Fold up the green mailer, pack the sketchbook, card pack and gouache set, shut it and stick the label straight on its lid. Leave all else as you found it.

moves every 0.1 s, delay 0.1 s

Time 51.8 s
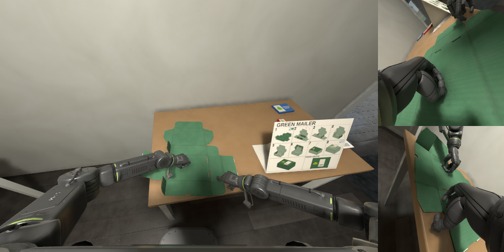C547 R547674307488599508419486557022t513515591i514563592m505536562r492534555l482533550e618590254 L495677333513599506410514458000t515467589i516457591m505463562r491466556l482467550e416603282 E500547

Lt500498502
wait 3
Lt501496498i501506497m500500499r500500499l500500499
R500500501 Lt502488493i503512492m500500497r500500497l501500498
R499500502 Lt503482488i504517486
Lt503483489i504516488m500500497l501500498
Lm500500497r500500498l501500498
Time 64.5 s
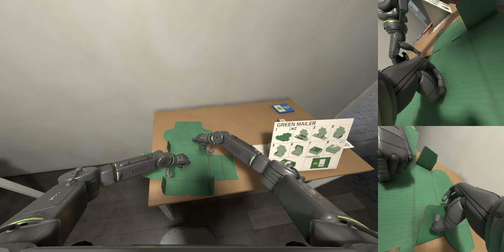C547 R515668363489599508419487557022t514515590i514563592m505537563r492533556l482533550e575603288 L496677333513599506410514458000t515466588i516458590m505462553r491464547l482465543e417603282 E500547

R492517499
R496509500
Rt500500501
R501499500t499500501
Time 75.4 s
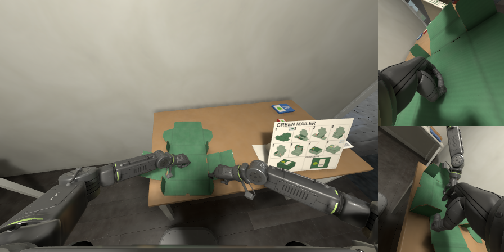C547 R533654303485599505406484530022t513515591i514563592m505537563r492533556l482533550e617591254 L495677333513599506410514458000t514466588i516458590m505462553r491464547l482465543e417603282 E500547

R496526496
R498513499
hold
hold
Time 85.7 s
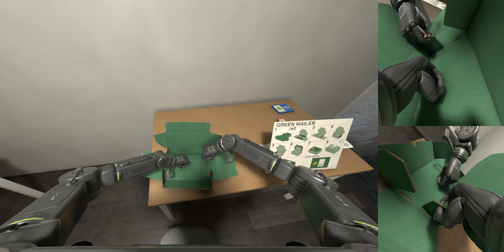C547 R527664339499600509400499500000t516530589i516542592m506538552r491536547l482535543e592600282 L495677334513599506410514458000t514466588i516458590m505462553r491464547l482465543e417603283 E500547

hold
hold
hold
hold
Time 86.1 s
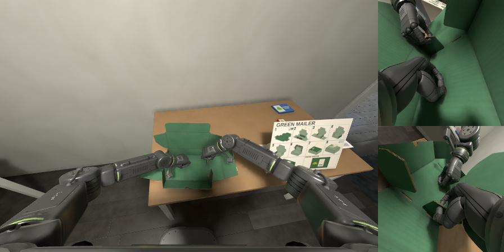C547 R527665339500600509400500499000t516530589i516541591m506538552r491536547l482535543e592600282 L496677334513599506410514458000t514466588i516458590m505462553r491464547l482465543e417603283 E500547

hold
L497491500497497493500t503484492i503515491
L495472501494495487500t502497506i500502505m500500502r500501503l501501502
L494454503493493481500t500522515i496476515m500501506r501502507l501502505e471485494
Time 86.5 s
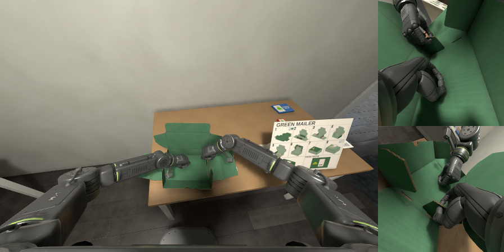C547 R527665339500600509400500499000t516529589i516541590m506538552r491536547l482535543e592600282 L495676333516599505411516457000t514465589i516458591m505462553r491464547l482465543e416603282 E500547

Rt501522488i504482486 L494445501492492480500t498533513i496462512m500501509r500501505
L491446496492492479500t498532508i497465507
L488449490492492479500t498522502i499480500r500500502
L485452484492492479500m500500502l500500501
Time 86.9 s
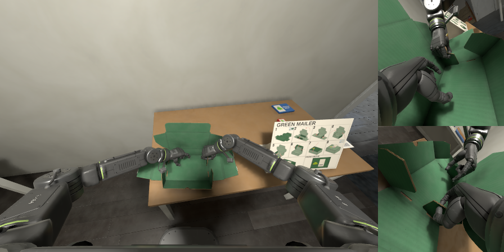C547 R527665339500600509400500499000t516529589i516541590m506538552r491536547l482535543e592600282 L494658333538593499421531447040t513495604i512423605m505463561r491466552l482467547e407598280 E500547

L482454480492492479500
L481455477492492479500r500500502l500500501
L481459476492493479500l500500501
L482468478492493481500l500500501
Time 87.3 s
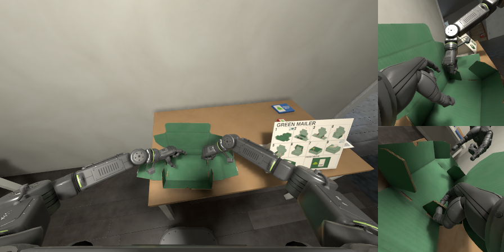C547 R527665339500600509400500499000t516529589i516541590m506538552r491536547l482535543e592600282 L488642326559581496436543436049t512503604i512419604m505464563r492466555l482467549e396596269 E500547

L484480480493494483500
L484494481494495485500l500500501
L483506481494495485500
L480519478493494483500
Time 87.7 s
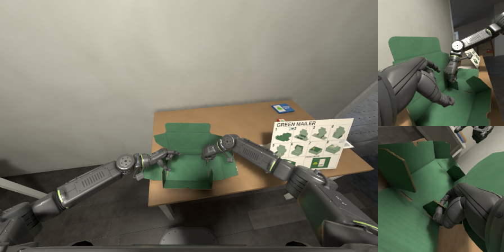C547 R527665339500600509400500499000t516529589i516541590m506538552r491536547l482535543e592600282 L483635319573568495450549429049t512502604i512419604m505464563r492466555l482467550e391599255 E500547

L477529476493493481500
L475536473492492480500e530534440
L475537474493492481500e535532445
L482527480495494486500e528522461
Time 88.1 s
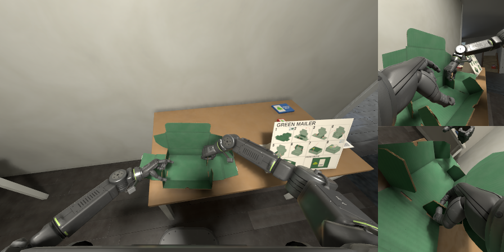C547 R527665339500600509400500499000t516529589i516541591m506538552r491536547l482535543e592600282 L476644310587550496466552421049t512502604i512419604m505464563r492466555l482467550e397608237 E500547

L490515489497496492500
hold
hold
L500501501
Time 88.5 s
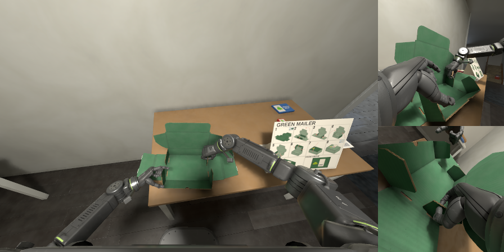C547 R527665339500600509400500499000t516529589i516541591m506538552r491536547l482535543e592600282 L473649307591541498475552418049t512502604i512419604m505464563r492466555l482467550e404614227 E500547

hold
L501503504
L501506510499501500500
L501509516
L501511520498501500500
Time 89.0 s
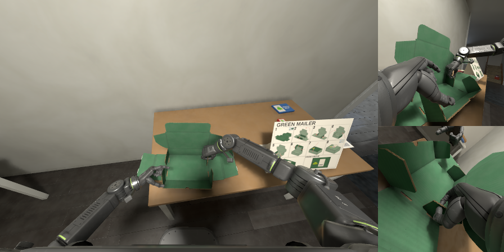C547 R527665339500600509400500499000t516529589i516541591m506538552r491536547l482535543e592600282 L473650308591541498475551418049t512502604i512419604m505464563r492466555l482467550e405615228 E500547

L502509520496500500500
L502505518494499500500
L501502518490498499500
L500501522485497498500
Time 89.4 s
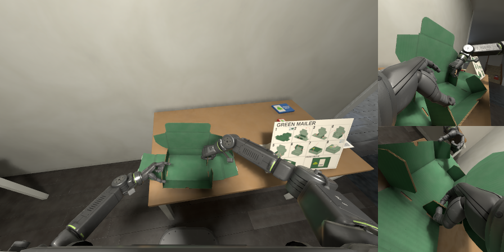C547 R527665339500600509400500499000t516529589i516541591m506538552r491536547l482535543e592600282 L473652314591540495475548416049t513503604i512419604m505464563r492466555l482467550e407616234 E500547

L500502524481496497500t499499500
L499504524481494497500
L498506522482493498500t498498500e501499512
L498506520483492499500
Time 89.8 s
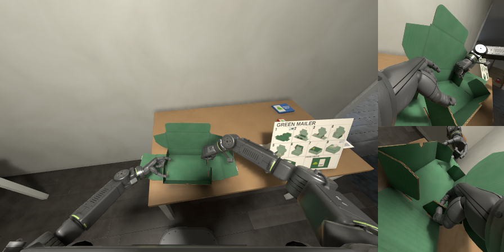C547 R527665339500600509400500499000t516529589i516541591m506538552r491536547l482535543e592600282 L473653322593535492481530406050t514503604i512419604m505464563r492466555l482467550e406616241 E500547

L498508520484491499500t497498500
L498510521483490498500
L498511520485491497500t496498500
L498510516488493498500
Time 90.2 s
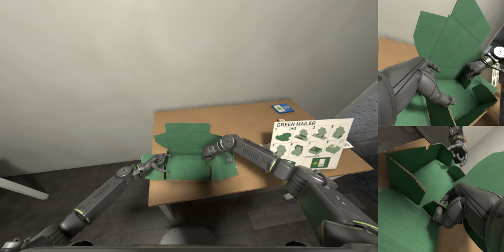C547 R527665339500600509400500499000t516529589i516541591m506538552r491536547l482535543e592600282 L472656329595532495491510401049t515503604i512419604m505464563r492466555l482467550e406615245 E500547

L499510512491495499500
L500509509492497499500t495498500
L500508507494497499500
Lt494498500
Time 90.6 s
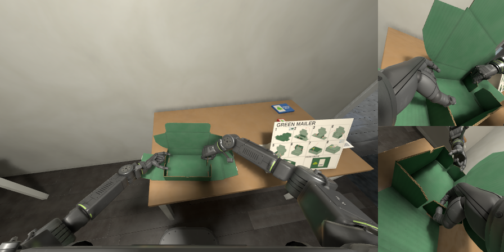C547 R527665339500600509400500499000t516529589i516541591m506538552r491536547l482535543e592600282 L472658333596529497497498400049t515502604i512419604m505464563r492466555l482467550e407615248 E500547

hold
L500503501500500500500t493498500
hold
Li499499500
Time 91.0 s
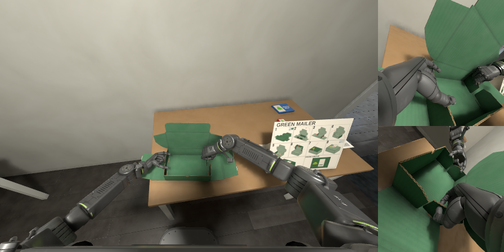C547 R527665339500600509400500499000t516530590i516541591m506538552r491536547l482535543e592600282 L472659333596529497498496400048t515502604i513420605m505464563r492466555l482467550e407615249 E500547

L500502500t493499499
Rt501520489i504484487 Lt492499499
R500506500t501509496i502492495
R500504500t500499500i500499500 Lt493500499i498498499
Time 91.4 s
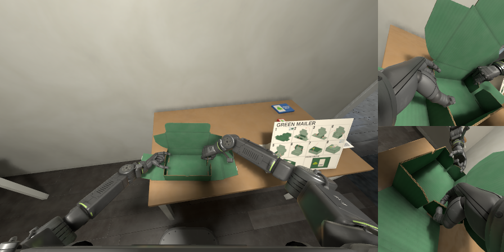C547 R527665339500600509400500499000t516530590i516541591m506538552r491536547l482535543e592600282 L472659333596529497498496400047t514501604i513420605m505464563r492466555l482467550e407615249 E500547

R500503500i500501500
R500501500t500498500i500502501
R500498500t500498500i500503501 Lt494500500
R500496500t500496501i499504501 Li497498499
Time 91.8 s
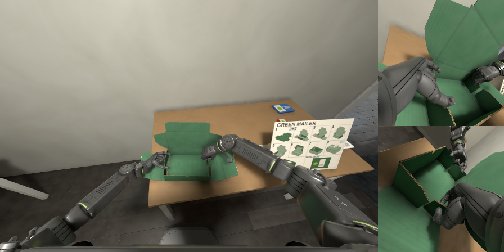C547 R527665339500600508400500499000t516528589i516542591m506538552r491536547l482535543e592600281 L472659333596529497498496400048t514502603i514420605m505464563r492466555l482467550e406614248 E500547

R500485499500504504500t499491501i498513500m500499504r500500503l500500502
R501469497500509509500t498487501i498518500m500499505r500499503l500499503 Li497498500
R505457494500514513500t497489501i498516500m500500505r500498506l501498505 Lt495499500
R509454491499516515500t498494500m500500505l500499503e534487479 Li496499500
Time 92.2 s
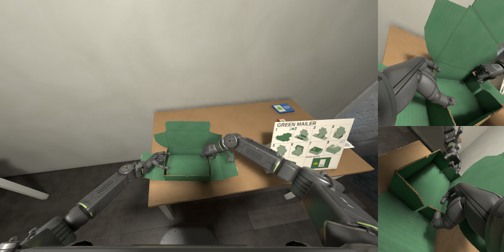C547 R527659338495599509400494505017t515517591i514557592m506537556r491535550l482534545e594599280 L472659333596529497498497400049t513503604i514418605m505463563r492466555l482467550e406614248 E500547

R517458487499516515500t499499500m500500505r500500503l500500503 Lt496499500
R526464483499516516500t500501500r500500502l500500501
R534469479499516516500l500500501 Li496501499m499500500
R538472477499516516500t500501500r500500502l500500501 Lt497498500
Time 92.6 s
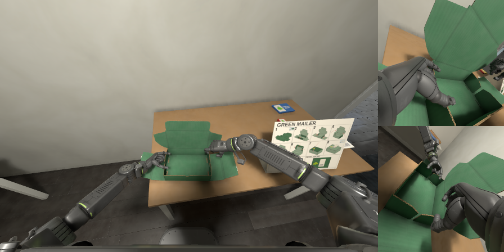C547 R533645334479597511406477524023t514515591i514563592m506537561r491534554l482534548e607594271 L472658333596529497498497400050t514503604i513418605m505464563r492466555l482467550e406614248 E500547

R530479482499513512500 Li496501499
R517488489r500500501 Lt497497500
hold
Rm500499501 Lt497497500m500500499
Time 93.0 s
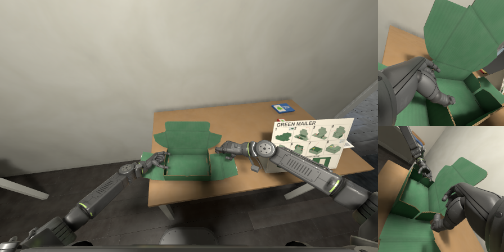C547 R541638329469594514413466536022t514515591i514563592m506537562r491534555l481534549e617588259 L472658333596529497498497400047t514501604i512419604m504464563r492466555l482467550e406615249 E500547

hold
hold
Lt497497501
Lm501500500
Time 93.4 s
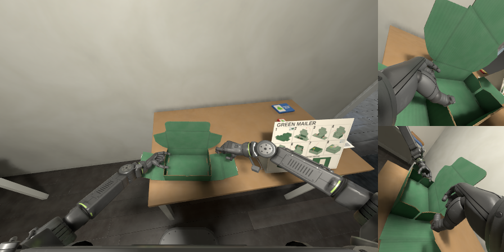C547 R542638329469594514413466537022t514515591i514563592m506536563r491534555l481534549e618588258 L472658333596529497498497400047t514501604i512419605m504463562r492466555l482467550e406615248 E500547

R499500499 Lt497496501
Lm501500501
hold
R500500499 Li497500500
Lt497498500
hold
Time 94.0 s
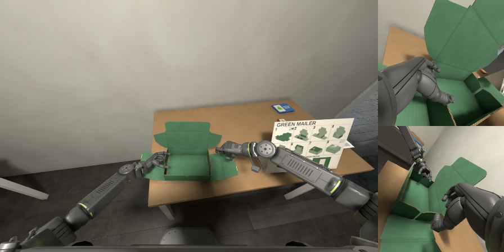C547 R542638329469594513413466537022t514515591i514563592m506536563r491534555l481534549e618588258 L472659333596529497498497400045t514499605i512419605m506464562r492466555l482467550e406615248 E500547

hold
Ri500501500 Lt497499499
Rt500495505i499509503m499502506r500500502l501499501
Rt500482511i500525505m498513523r499503517l501498507 Li498500499m499499500
Rt500468508i502537501m498546534r498528539l499508529
Rt499460495i504535495m498565523r496562536l495540537 Li498499499
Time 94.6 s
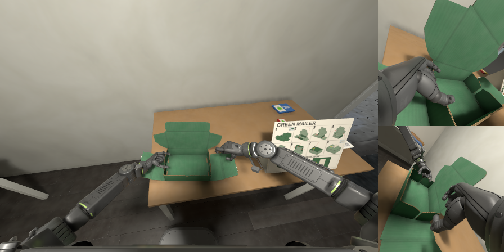C547 R542638328469594513413466537033t514510596i513572595m505538570r491534559l482532551e618588258 L472659333596529497498497400045t514499604i512420605m505463562r492466555l482467550e406615248 E500547

Rt499469488i505522494m500562505r499573515l491570516 Li497498499
Rt498483489i503512495l493565493
Rt500494494l496535484 Lt497499501m500501501
Rt500498498m500504498r501508495l500510491 Lt497498501
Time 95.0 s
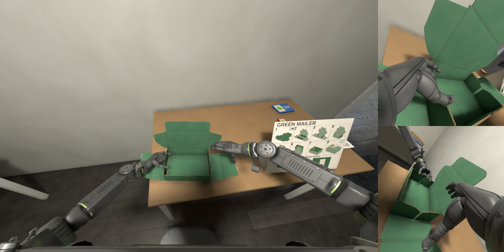C547 R542638328469594513413466537081t513470591i517608591m503606593r489603593l474594581e618588258 L472659333596529497498497400046t514499604i513420604m505463562r492466555l482467550e406615248 E500547

R503500499500500501500t501504503i500496503m500497503r500496504l503493506
R515501497t500509507i500490508m500490508r500489509l503490509
R527502496501501502500t500511508i500487509m500488509r500487509l502489509 Lm501500499
R534502495501501503500t500509506i500487508m500488508r500487508l500491507
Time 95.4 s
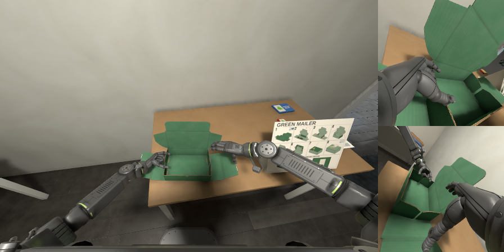C547 R543638328468594513414465537081t513472592i518606593m504607594r490606593l476596580e618588257 L472659333596529497498497400045t514499604i513420604m505463563r492466555l482467550e406615248 E500547

R537503495501501503500t500506504i500487508m500488507r500486506l500491506 Lt496499500
R538504495501501503500t500504502i500490506m500488505r500488504l500490505 Lt497499500i496498500
R538507496501501502500t500505502i500489504m500488503r500489502l500491504
R536510496501501502500t500506503i500487502m500489501r500489500l500492503
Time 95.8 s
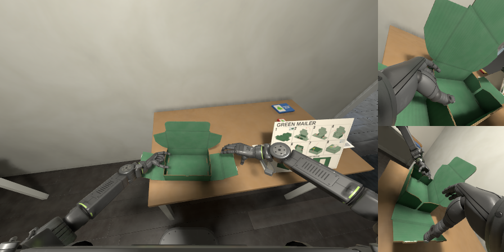C547 R555639327465592515415462537081t513482599i517592603m504591604r490589602l477582589e621585251 L472659333596529497498497400046t514500604i513419604m506463562r492466555l482467550e406615248 E500547

R535513498502500502500t500508504m500489501r500488500l500495501 Lt497499500
R534516498502500503500t500508504i500490500m500487500r500489500e499504493
R531519499501501503500t500510502i500495500m500493500r500494500 Lt497500500i497501499m499500500
R526521499501501502500t500510501i500495500m500495500r500496500l499502499
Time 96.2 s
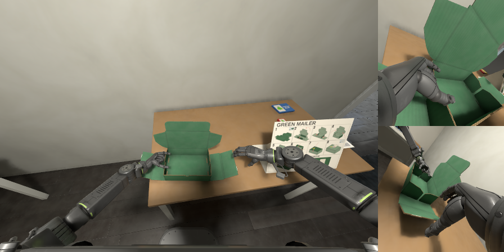C547 R568643326462591517417458537075t513490603i517578605m504577605r490575602l478571593e622586246 L472659333596529497498497400047t514500604i513418605m506463562r492466555l482467550e406615248 E500547

R519523499501501502500t500509500i500495500m500497500
R513525499t500511500i500496500r500499500l499503499 Lt497499499
R508528499501500502500t500506501i500496500m500498500 Li496499499
R503533499t500501500i500499500l499504499
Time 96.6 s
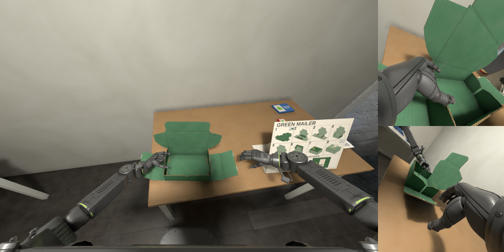C547 R575651326459589518419455537057t513502604i517571605m504571605r490571602l478570593e619590246 L472659333596529497498497400047t514501604i513420605m505463562r492466555l482467550e406615248 E500547

R500536499501500502500t500503500l499503499
R498538500t500512499i500494500m500497500
R493532500501500502500t500500499i500501500m499500500l500503499
R480514500502498504500t500501500m500501500l499503499e487514506 Lm501500500
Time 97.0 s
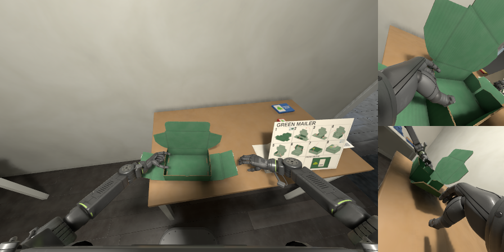C547 R576663326457588519420453536050t513508605i517569605m504570605r490571602l477570593e613599248 L472659333596529497498497400046t515500604i513420605m505463562r492466555l482467550e406615248 E500547

R467494501503496506500t500497500e494506503
R459477502504492508500m500501500l499502499
R457470503503490508500 Lt496498501i496498499
R456470503503490508500
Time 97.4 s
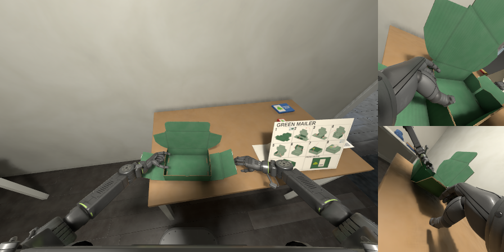C547 R567664326450585520422447532050t513508604i517571605m504571605r490571602l477570593e610602250 L472659333596529497498497400046t514500604i512420604m506463562r492466555l482467550e406615248 E500547

R455474503503490508500 Lt497498501
R453479503502491508500
R451484503502491507500e487508515 Lm499500500
R451489503501491504500 Lt497498500
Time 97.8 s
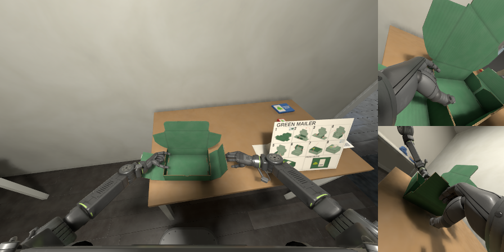C547 R552655327441579516424438520050t513508604i517571605m503570605r490571602l477570593e607604253 L472659333596529497498497400047t514500604i512419604m506463562r492466555l482467550e406615249 E500547

R451492503500491501500
R454498503499491496500i501501500 Li497499500
R459502503499492491500 Lt497499500
R470505502499493489500
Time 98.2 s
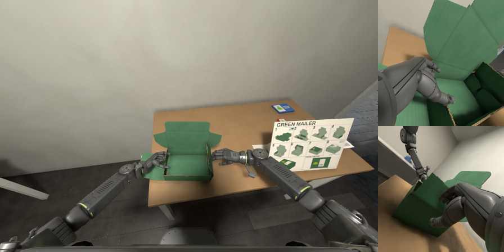C547 R536652328437577510424437512049t513508604i517570605m503571605r490571602l477570593e602606259 L472659333596529497498497400046t514500604i512419604m505463562r492466555l482467550e406615248 E500547

R480506502499495487500i500503500
R485508501499495487500
R488507501499496488500i500504501
Ri500501500
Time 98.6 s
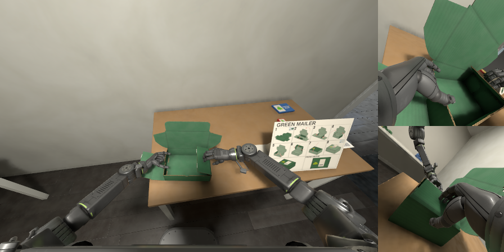C547 R528654329448585504415448507049t513508604i518571605m503570605r490571602l477570593e600605265 L472659333596529497498497400047t514500604i513418605m505463562r492466555l482467550e406615248 E500547

R496502500500499495500i500499500
R499501500 Li496500499m501500500
Rm500502501
Lt496500499i496501499
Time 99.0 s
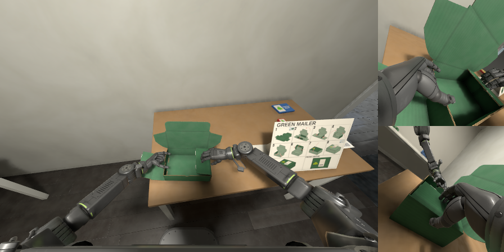C547 R526655329454589503411454505050t513508604i518571605m503570605r490571602l477570593e599605267 L472659333596529497498497400047t514500604i513419605m505463562r492466555l482467550e406615248 E500547

Rt500502500i500499500m500500501r500499500l500505499 Li497500499
R499503500500500496500t500507500i500493500m500493500r500493500l500499499
R499507500499499490500t500512500i500488500m500488500r500488500l500493499 Lm500500501
R500510500499499485500t500511500i500488500m500488500r500489500e502489513
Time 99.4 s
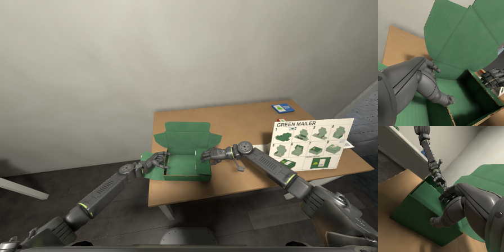C547 R526656329455589503411455505047t513510604i518569605m503570605r490570602l477571593e599604268 L472659333596529497498497400046t514500604i512420604m506464562r492466555l482467550e406615248 E500547

R500512500499499483500t500501500i500500499m500500499r500497500l499496498
R500510500498499484500t500503499i500501499m500502499 Lt497499500m499500500
R498508500498499486500t500508499i500496499m500498499r500501500l499500500
R497505499497499487500l500495500 Li497498499
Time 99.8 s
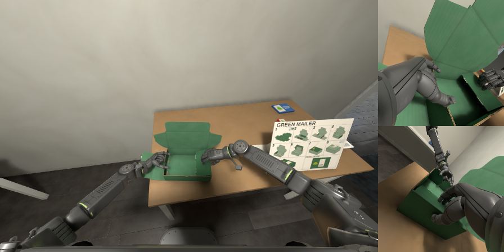C547 R527659329472596501404472505035t513517604i518563605m503566605r490562602l477564592e600601272 L472659333596529497498497400046t514501604i513420604m506464563r492466555l482467550e407615249 E500547

R497504499497499487500i500495500 Lt496498500
R497505499496499488500m500498500 Lt496498501
R497506499496500488500t501505499
R497508499496500488500r500499500l500499500 Li496498500
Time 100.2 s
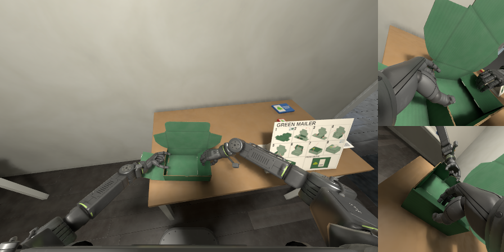C547 R527661329487599497401487504028t512521604i518559605m503562605r490561602l477559592e598599276 L472659333596529497498497400046t515500604i513420604m505464563r492466555l482467550e406615248 E500547

R497509498496500488500t501506499i500498500m500498500l500498500
R497509498497500488500t502507499
R498509498497500488500t502508498i500498500r500499500
R498509499497500489500t502510498i500497500m500498500
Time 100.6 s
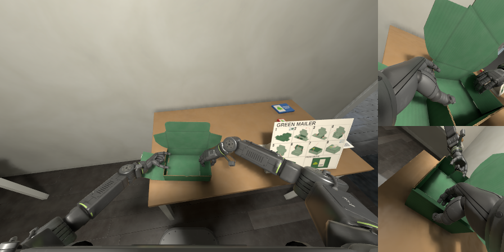C547 R527663329500600493400501505026t512521604i518558604m503561605r490560602l477558592e596598280 L472659333596529497498497400047t514501604i513418605m505464563r492466555l482467550e407615248 E500547

R497509498496500489500t502511498i500496500r500499500
R497509498496500488500t502512498i500496500m500498500r500499500
R497509498496500488500t502513497i500496500m500497500r500499500l500499500 Lt496498500i496501499m501499500
R498509498496500488500t502515496i500495499m500497499r500499500l500498500
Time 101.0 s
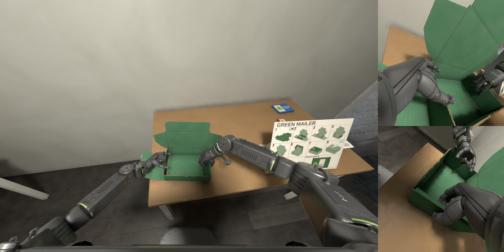C547 R527665328514598489401514505023t513522604i518556605m503559605r490559602l477557592e592597284 L472659333596529497498497400047t514501604i513418605m505464563r492466555l482467550e406615248 E500547

R498509498496500489500m500497499r500498500 Lt497499499i497501499
R499509498497501491500t501512497i500498500m500498500r500499500l500498500 Lt497499499
Rt501510498i500500501m500499501
Rt501510498i500501501m500500501 Lm500501500
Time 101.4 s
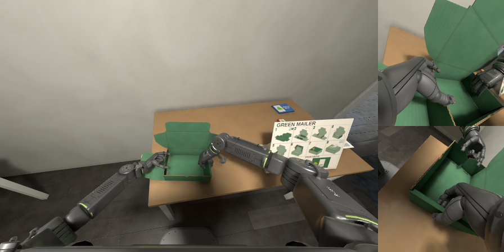C547 R527667328526595485404527504023t512521604i518554604m503558604r490558602l477555592e588596288 L472659333596529497498497400047t514500604i512420604m506463562r492466555l482467550e407615249 E500547

Rm500499500 Li497499499
Rt502509499
hold
Rt502515497i500498500m500498500 Lm499500500
R502506498t503527491i499491498m500494499r500498500 Lt497498501i497498500
Rt504530489i499490497
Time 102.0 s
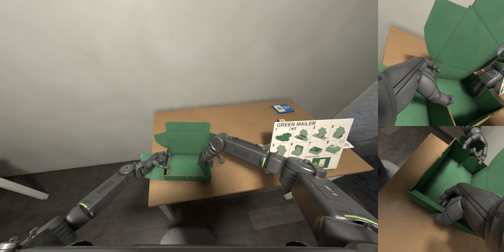C547 R527667328527595485404528505024t513521604i518555605m503559605r490558602l477554592e587596288 L472659333596529497498497400046t515500604i513420604m505463562r492466555l482467550e407615249 E500547

R503506498499500498500t504530488i499489496m500493498r500497499 Li497498500
Rt504530488i500488496m500492498
R503507498t504531487 Lt496498500
R504507498t504531487i500487496m500491498
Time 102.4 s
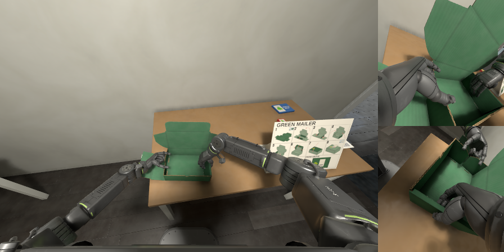C547 R527667328527595485404528504023t513522604i518555604m503560605r490559602l477554592e588596288 L472659333596529497498497400047t515500604i513418605m505463563r492466555l482467550e407615249 E500547

Rt504532486i499486496 Lt496499500
R505507498t505533485m500490497
R505507498499500497500i499485495 Li497500499
R505507498t505534484i499484495r500496499
